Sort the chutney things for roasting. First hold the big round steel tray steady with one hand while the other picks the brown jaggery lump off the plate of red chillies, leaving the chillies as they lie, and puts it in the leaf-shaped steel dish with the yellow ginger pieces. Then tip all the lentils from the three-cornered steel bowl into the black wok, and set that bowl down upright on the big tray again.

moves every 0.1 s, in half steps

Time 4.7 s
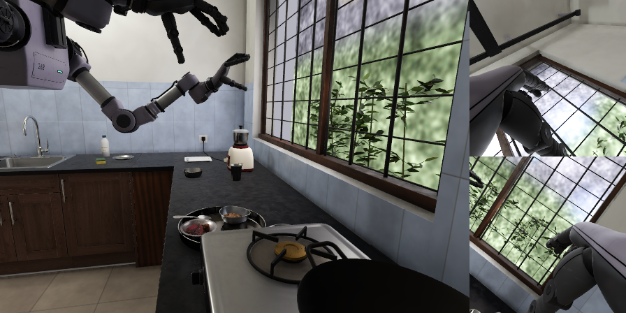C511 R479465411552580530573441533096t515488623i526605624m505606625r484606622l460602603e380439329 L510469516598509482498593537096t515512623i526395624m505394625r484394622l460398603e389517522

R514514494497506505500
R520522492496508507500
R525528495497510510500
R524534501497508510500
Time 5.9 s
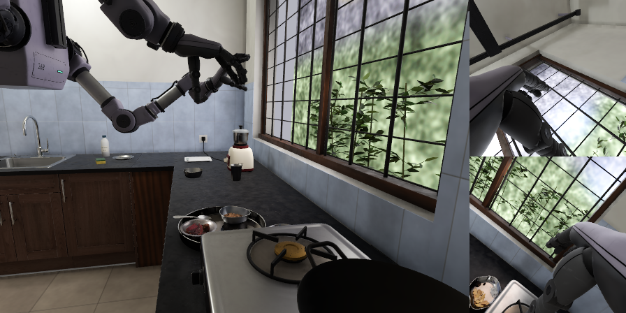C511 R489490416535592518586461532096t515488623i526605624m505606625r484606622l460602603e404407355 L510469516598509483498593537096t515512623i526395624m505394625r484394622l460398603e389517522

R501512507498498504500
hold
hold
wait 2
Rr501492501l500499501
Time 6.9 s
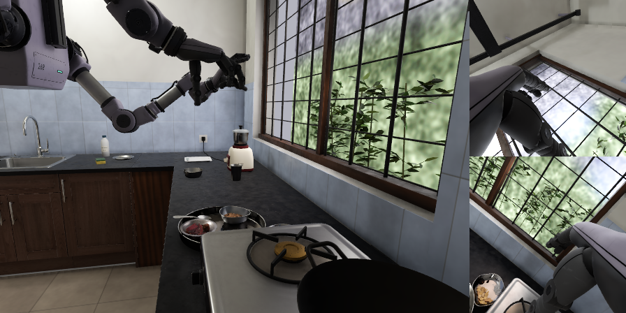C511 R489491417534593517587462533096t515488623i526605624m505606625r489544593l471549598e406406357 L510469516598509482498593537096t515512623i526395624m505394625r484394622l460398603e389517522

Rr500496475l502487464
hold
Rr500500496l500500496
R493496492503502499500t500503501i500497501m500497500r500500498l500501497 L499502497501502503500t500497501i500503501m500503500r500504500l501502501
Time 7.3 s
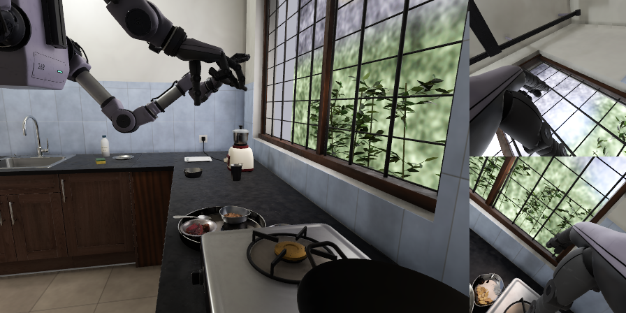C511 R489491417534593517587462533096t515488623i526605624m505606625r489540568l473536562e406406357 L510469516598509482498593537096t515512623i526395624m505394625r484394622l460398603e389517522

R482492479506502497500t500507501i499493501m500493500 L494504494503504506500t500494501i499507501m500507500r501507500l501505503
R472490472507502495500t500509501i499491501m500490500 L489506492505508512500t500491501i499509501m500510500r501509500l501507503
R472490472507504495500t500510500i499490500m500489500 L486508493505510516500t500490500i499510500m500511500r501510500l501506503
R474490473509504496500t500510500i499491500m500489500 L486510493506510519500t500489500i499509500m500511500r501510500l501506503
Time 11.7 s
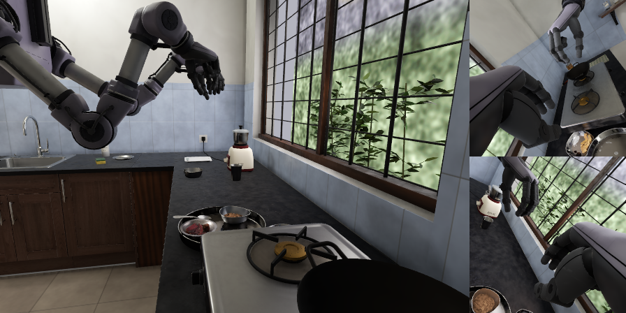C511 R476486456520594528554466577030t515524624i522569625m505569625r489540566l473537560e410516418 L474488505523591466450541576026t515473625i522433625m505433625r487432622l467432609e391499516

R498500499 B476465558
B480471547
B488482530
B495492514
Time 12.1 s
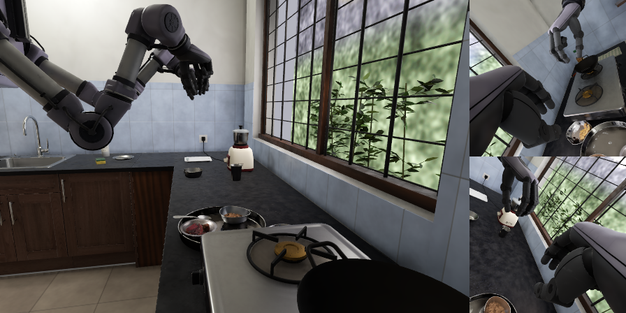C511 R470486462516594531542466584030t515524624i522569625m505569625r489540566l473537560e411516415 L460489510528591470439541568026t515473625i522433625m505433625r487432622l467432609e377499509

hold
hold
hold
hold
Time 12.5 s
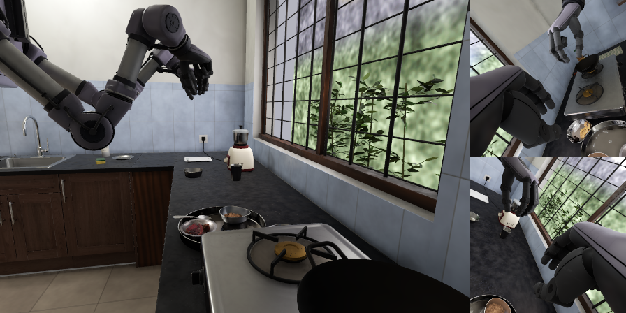C511 R470486462516594531542465584030t515524624i522569625m505569625r489540566l473537560e411516415 L460489511528591470439541568026t515473625i522433625m505433625r487432622l467432609e377499509

hold
R500502500 L500502500
R500506500e500506500 L500506500e500506500
R500514500e500514500 L500514500e500514500
R500520500e502522501 L500522500e500522500
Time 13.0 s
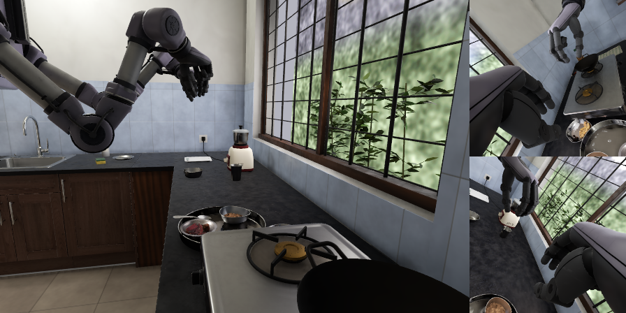C511 R470489462516594531542465584030t515524624i522569625m505569625r489540566l473537560e410517415 L460491511528591470439541568026t515473625i522433625m505433625r487432622l467432609e377500509

R500526500e502528501 L500526500e500528500
R500534500e500534500 L500532500e500534500
R500540500e498538499 L500538500e500538500
R500546500e496542498 L500546500e498542499
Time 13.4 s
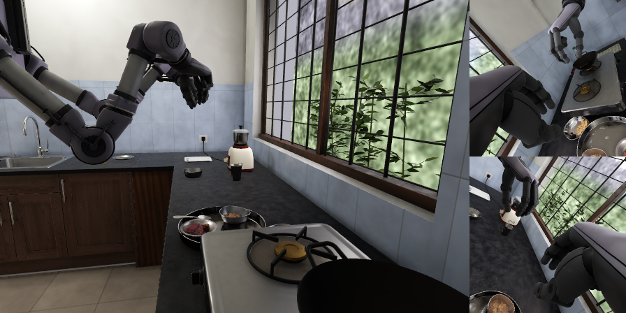C511 R470497462516594531542465584030t515524624i522569625m505569625r489540566l473537560e410524415 L460499511528591470439541568026t515473625i522433625m505433625r487432622l467432609e377507509

R500550500e495546497 L500550500e496546498
R500544500e498542499 L500546500e498544499
R500542500e500542500 L500542500e500542500
R500542500e498544499 L500544500e500544500
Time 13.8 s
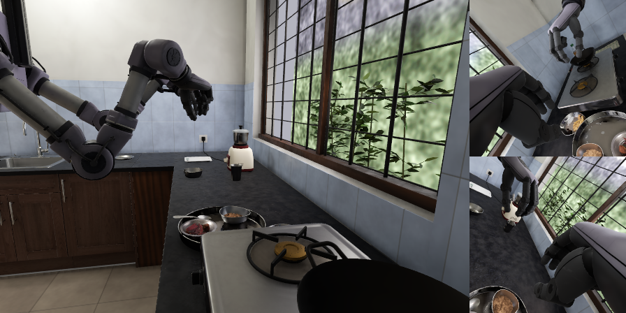C511 R470507462515594531542465584030t515524624i522569625m505569625r489540566l473537560e410534415 L460509511528591470439541568026t515473625i522433625m505433625r487432622l467432609e376517509

R500542500e500542500 L500542500e500542500
R500542500e500542500 L500540500e500542500
R500540500e500540500 L500540500e500540500
R500538500e500538500 L500538500e500538500
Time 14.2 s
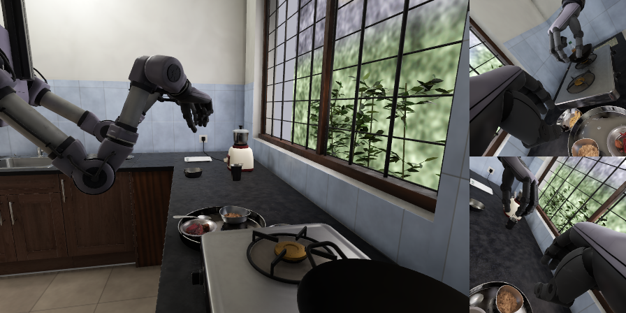C511 R470516462516594531542465584030t515524624i522569625m505569625r489540566l473537560e410544414 L460519511528591470439541568026t515473625i522433625m505433625r487432622l467432609e376527509

R500536500e502538501 L500536500e500538500
R500540500e500542500 L500540500e500542500
R500540500e500540500 L500540500e500542500
R500540500e500540500 L500540500e500540500
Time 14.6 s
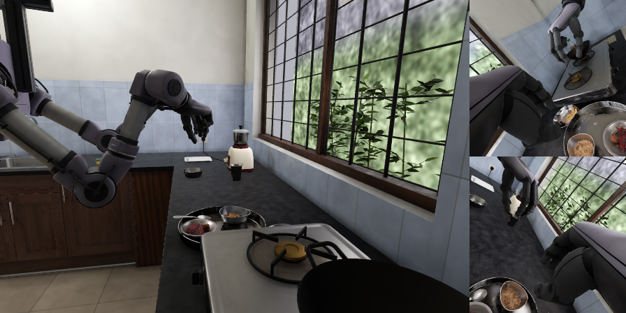C511 R470525462516594531542465584030t515524624i522569625m505569625r489540566l473537560e410553415 L460527511528591470439541567026t515473625i522433625m505433625r487432622l467432609e376535509

R500538500e502538501 L500538500e500538500
R500542500e500540500 L500542500e500540500
R500542500e500542500 L500542500e500542500
R500540500e502540501 L500540500e500540500
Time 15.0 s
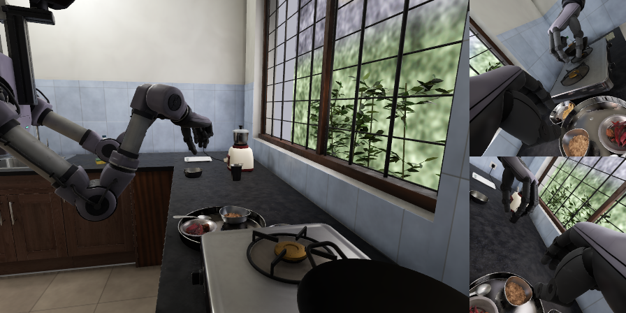C511 R470534462516594531542465584030t515524624i522569625m505569625r489540566l473537560e410561415 L460536511528591470439541567026t515473625i522433625m505433625r487432622l467432609e376544509

R500542500e500542500 L500542500e500542500
R500542500e500542500 L500542500e500542500
R500542500e500542500 L500542500e500542500
R500540500e502542501 L500540500e500542500
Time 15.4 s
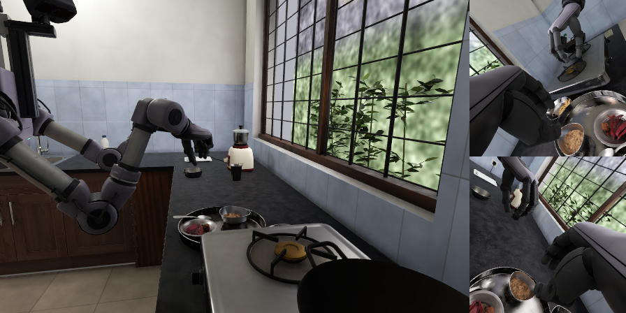C511 R470542462516594531542465584030t515524624i522569625m505569625r489540566l473537560e410571415 L460544511528591470439541567026t515473625i522433625m505433625r487432622l467432609e376554509

R500540500e500542500 L500540500e500542500
R500542500e500542500 L500542500e500542500
R500544500e498542499 L500544500e500542500
R500542500e498542499 L500542500e500542500
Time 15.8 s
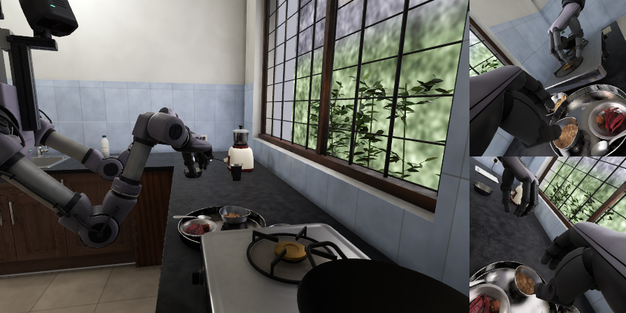C511 R470553462516594531542465584030t515524624i522569625m505569625r489540566l473537560e410580415 L460555511528591470439541567026t515473625i522433625m505433625r487432622l467432609e376563509

R500540500e500540500 L500540500e500540500
R500538500e502540501 L500538500e500540500
R500540500e500540500 L500540500e500540500
R500538500e502538501 L500538500e500538500
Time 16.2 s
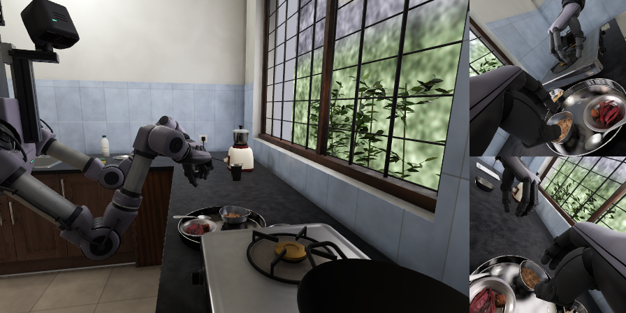C511 R470560462516594531542465584030t515524624i522569625m505569625r489540566l473537560e410589415 L460562511528591470439541567026t515473625i522433625m505433625r487432622l467432609e376572509

R500540500e500540500 L500540500e500540500
R500540500e500540500 L500540500e500540500
R500538500e500540500 L500538500e500540500
R500540500e502540501 L500540500e500540500
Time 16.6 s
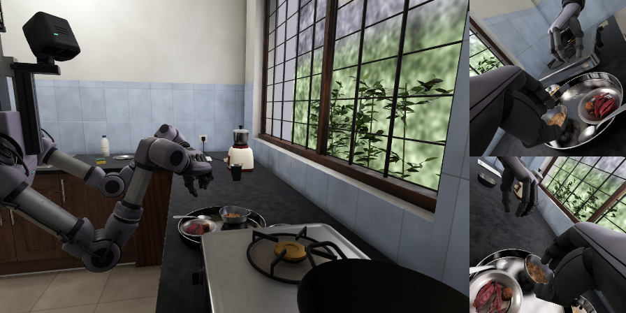C511 R470570462516594531542465584030t515524624i522569625m505569625r489540566l473537560e410597415 L460572511528591470439541567026t515473625i522433625m505433625r487432622l467432609e376580509

R500538500e502540501 L500538500e502540501
R500530500e505534503 L500530500e504536502
R500522500e505526503 L500522500e504528502
R500516500e502518501 L500516500e502518501
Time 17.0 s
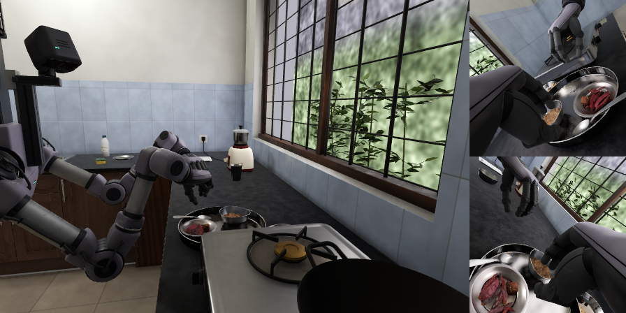C511 R470576462516594531542465584030t515524624i522569625m505569625r489540566l473537560e411605415 L460578511528591470439541567026t515473625i522433625m505433625r487432622l467432609e377588509

R500510500e500510500 L500510500e500510500
hold
hold
hold
R502508505496496498500 L502516492
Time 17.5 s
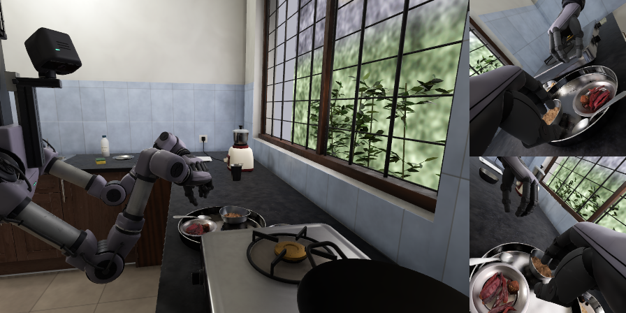C511 R470577462516594531542465584030t515524624i522569625m505569625r489540566l473537560e411606415 L460579511528591470439541567026t515473625i522433625m505433625r487432622l467432609e377589509

R502516510494492494500 L505534482498500499500
R501518512492490494500 L506554472496498498500
R500520513490488493500 L505570464
R501522514490488493500 L506574467498498499500
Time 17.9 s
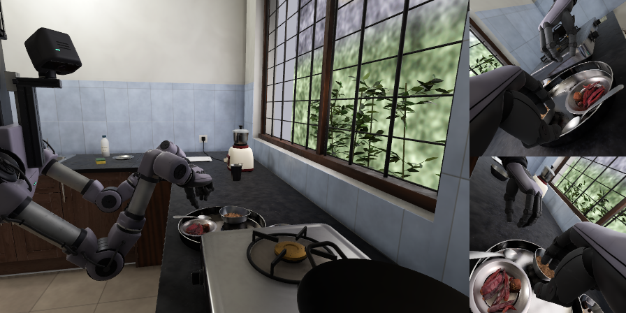C511 R470581465518595527534469589030t515524624i522569625m505569625r489540566l473537560e409606419 L461590505529590469439543566026t515473625i522433625m505433625r487432622l467432609e374595502

R501522514490488493500 L506568476
R503522515490486493500 L504554488499500497500
R503522515490486493500 L502538496
R501522514490488493500 L501530498
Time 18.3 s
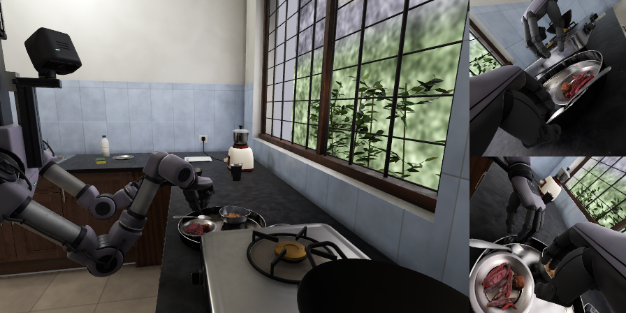C511 R471586468521595521523474594030t515524624i522569625m505569625r489540566l473537560e407606422 L462602501530590468439544566026t515473625i522433625m505433625r487432622l467432609e371600498

R501522514490488493500 L501524498
R501522514490488493500 L500514500
R501522516489488492500
R501522514489488492500
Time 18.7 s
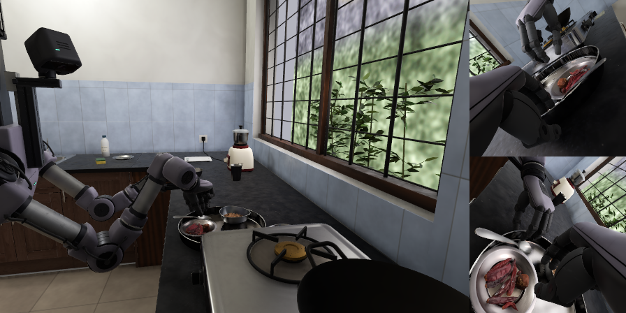C511 R472590471525596516513480597030t515524624i522569625m505569625r489540566l473537560e405605426 L463606501530590468439544566026t515473625i522433625m505433625r487432622l467432609e370601498

R501520514490486493500
R502518513492488494500
R502514510494492494500
R502508505
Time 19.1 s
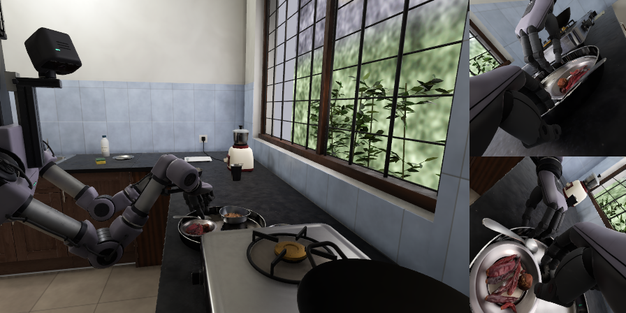C511 R472594474528595512503486599030t515524624i522569625m505569625r489540566l473537560e404604429 L463606501530590468439544566026t515473625i522433625m505433625r487432622l467432609e370601498

hold
hold
hold
R502510501 Lt500498500i500501500m500501500r500502500l500502500
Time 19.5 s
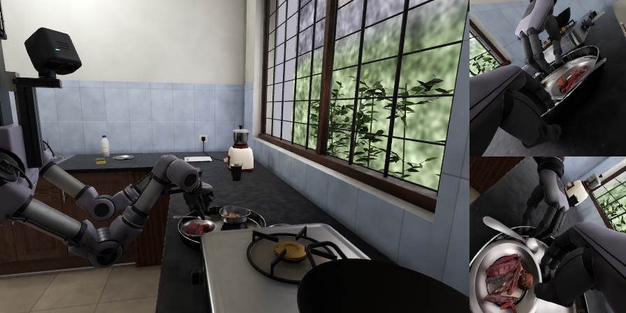C511 R472595474528595512503486599030t515524624i522569625m505569625r489540566l473537560e403604430 L462606501530590468439544566026t515473625i522433625m505433625r487432622l467432609e370601498

R503520504 Lt500494500i500505500m500505500r500505500l501505500
R505524503 Lr500505500
R505524503 Lt500495500i500505500m500505500r500505500l501505500
R504524502 Lt500495500i500505500m500505500r500505500l501505500
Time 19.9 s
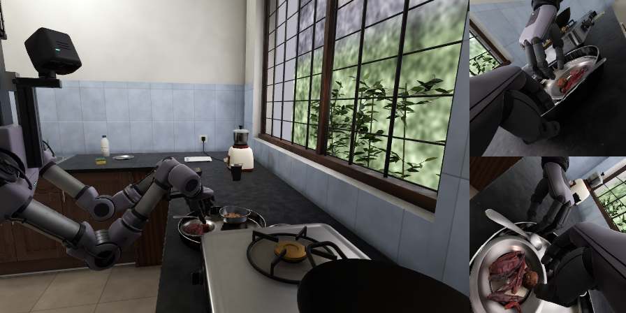C511 R473599474528595512503486599030t515524624i522569625m505569625r489540566l473537560e402606428 L462606501530590468439544566015t515468625i522438625m505438625r488438622l469437609e370601498

R500524500 Lt500495500i500505500m500505500r500505500l501505500
R500520500 Lt500495500i500505500m500505500r500505500l501505500
R500518500 Lt500495500i500505500m500505500r500506500l501505500
R500516500 Lt500495500i500505500m500505500r500501499l501505500
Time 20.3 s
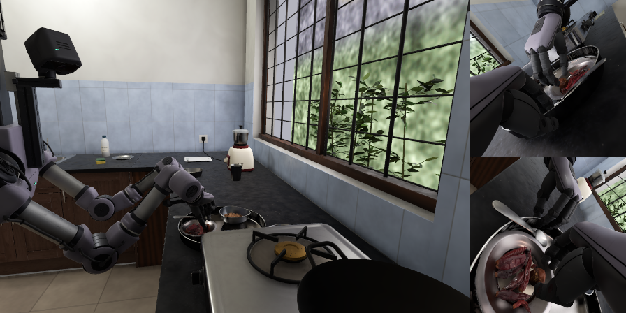C511 R473604474528595512503486599030t515524624i522569625m505569625r489540566l473537560e400608427 L463606501530590468439544566003t515462625i521444626m505444625r488442622l470443609e370601498

R500514500 Lt500495500i499506500m500505500l501505500
Lt500495498i500503499m500501499r500502499l501505500
Lt501488495i500506497m500503498r500502499
Lt502481492i499511494m500505497r500503499l500501500
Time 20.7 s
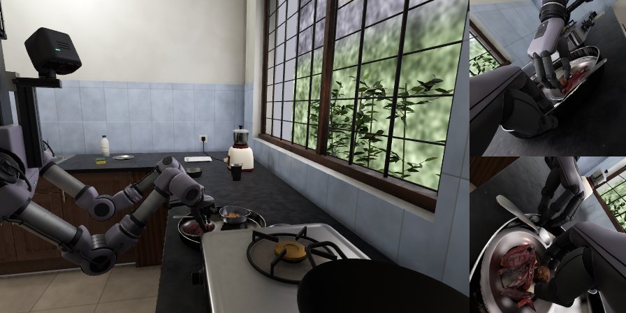C511 R474606474528595512503486599030t515524624i522569625m505569625r489540566l473537560e400609427 L463605501530590468439544566000t515460625i521446627m505445625r488443622l471448610e370601498

Lt502479491i499511494m500505497r500503499
Li499511495m500506497l500502499
Lt503481492l500503499
R499502502t500503500i500497500m500497500 Lm500507497
R500504500t500505500i500496500m500495500 Ll500503500
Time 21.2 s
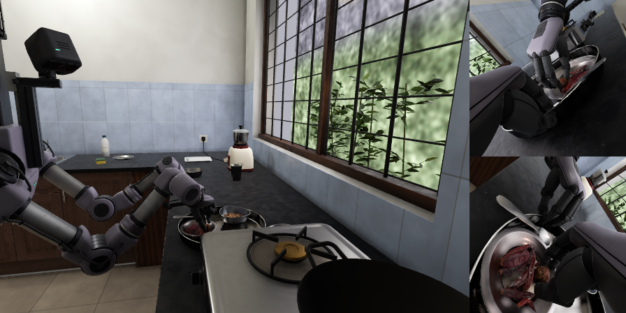C511 R474606474528595512503486599029t515525624i522568625m505568625r489540566l473537560e399609427 L463606501531590469439544566000t515458624i521446625m505446625r488443622l471447610e370601498

R498506499i500496500
Rt500504500i500496500m500495500
Rt500499500i500496500m500501500
Rt501502500i500499500m500499500
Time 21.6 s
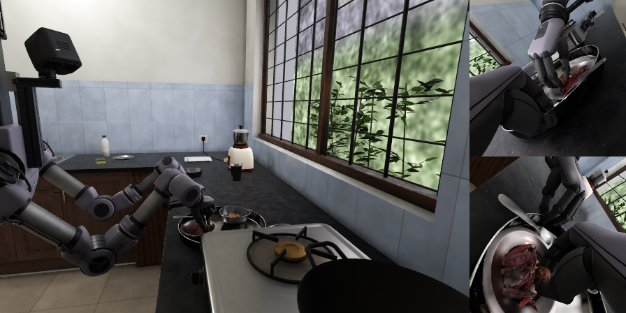C511 R473606474528595512503486599021t515528624i522564625m505564625r489540566l473537560e399609427 L463605501531590469439544566000t515458624i521446625m505446626r488443622l471448610e370601497

R500502500t501510497i500496498m500496498r500500498l500500498 Ll499502499
Rt502515496i500495498m500493497r500500497 Ll499503499
Rr500500497l500500497 Ll499503499
Ri499493499r500500497 Ll499503499
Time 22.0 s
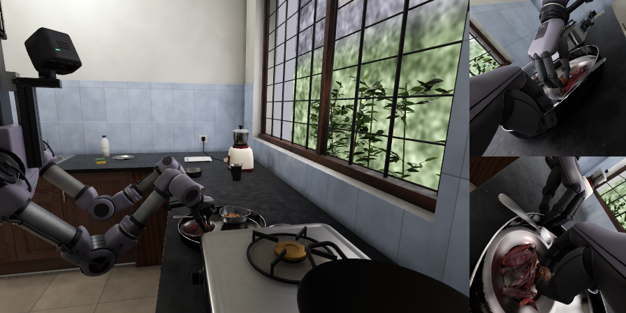C511 R474607474528595512503486599019t515530624i522564625m505564625r489540563l473537557e399609427 L463605501531590469439544566000t515458624i521446625m505446626r488443622l471448610e370601498

Rm500494498r500500497l500500498 Ll499503499
Rt501512497r500500497l500500498 Ll499503499
R500494500r500500497l500500498 Ll499503499
R500480500 Ll499503499
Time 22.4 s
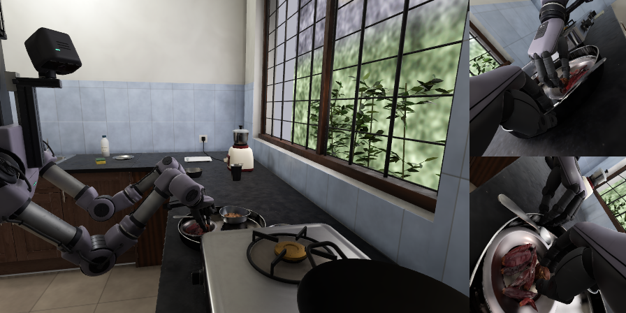C511 R473606474528595512503486599018t515530624i522564626m505563624r489540560l473537555e399609427 L463605501531590469439544566000t515458624i521446625m505446626r488443622l471448610e370601498

R504456497i499493498r500501497l500501498 Ll499503499
R509432496500502500500 Ll499503499
R530432491502512501500 Lt504481493l498504499
R558448488506524501500r500501499l500501498 Ll498504499
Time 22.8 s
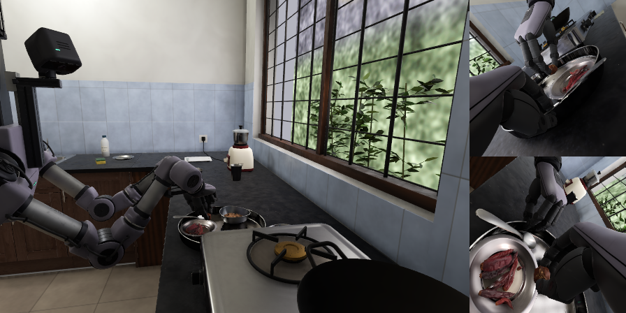C511 R475595473529595512505486599018t515530624i522564626m505563624r488541557l473538553e406603428 L463605501531590468439544566000t515458624i521446625m505446626r488443622l471448610e370601498

R581464484510532503500 Ll498503499
R589478481510536503500t501514496i499492497r500502499l500501499
R589488481511536501500t501516495m500494498l500501499
R591492482510536498500t502518495i499491497m500493498
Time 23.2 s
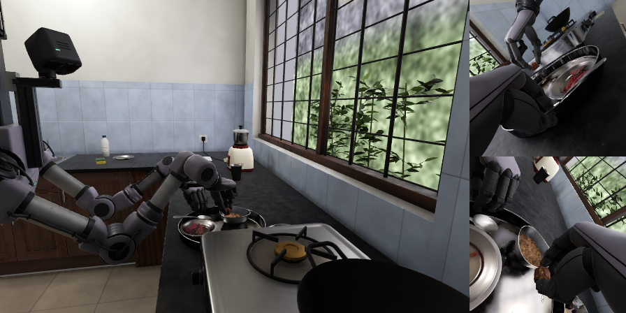C511 R495588469529595511532480592018t514530624i522564625m505563624r488543556l472540551e416597423 L463606501530590468439544566000t515458624i521446626m505445626r488443622l471450609e370601498

R588496483510536498500t503518494i499490497
R588500483509536500500
R589506481509538500500
R589510481510536498500
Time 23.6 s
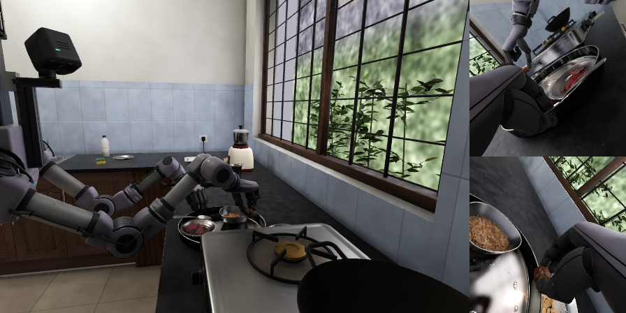C511 R515588465530595509556474579017t515531624i522564625m505563625r488543555l472540550e423590421 L463606501530590468439544566000t515458624i521446626m505446626r488443622l471450609e370601498

R589514481510536498500
R591516482512538499500
R588520483509536500500
R585524481509534500500
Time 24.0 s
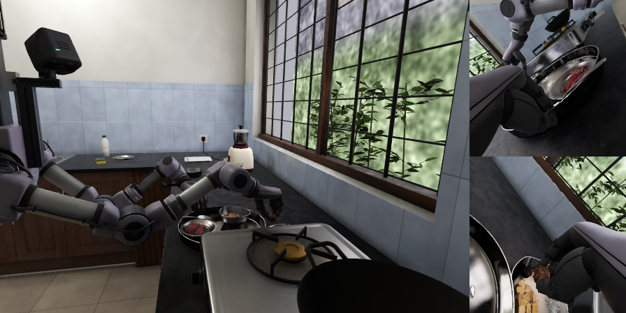C511 R532591462531595508573470561017t515531624i522564625m505563625r488543555l472540550e430580421 L463606501530590468439544566000t515458624i521446626m505445626r488443622l471450609e370601498

R569520485508528497500
R550516490505522498500
R527510496503512499500
R512506499
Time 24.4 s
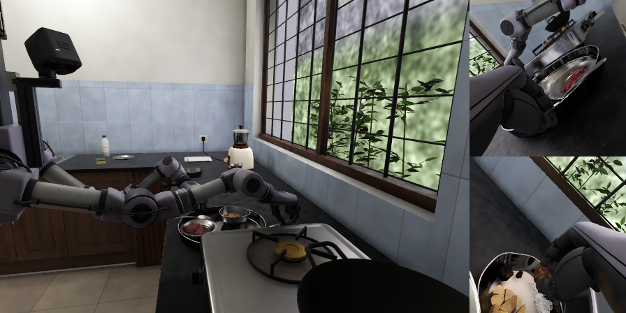C511 R546594459532594507584468545017t515531624i522564625m505563625r488543555l472540550e434570422 L463606501530590468439544566000t515458624i521446626m505446626r488443622l471450609e370601498

R502504501499502497500
hold
hold
R505518503
